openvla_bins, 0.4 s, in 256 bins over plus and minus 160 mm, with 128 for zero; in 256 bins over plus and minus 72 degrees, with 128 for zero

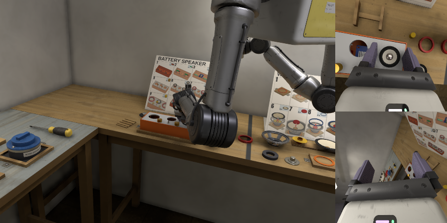R 224 -277 1157, -88 -3 47, 34 65 68, 94. L 92 28 1124, 16 41 90, 95 18 -25, 62. Base. Camera 519, 7 -93 -37

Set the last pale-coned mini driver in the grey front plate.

128 128 128 128 128 128 255 137 119 118 128 131 128 201 128 128 128
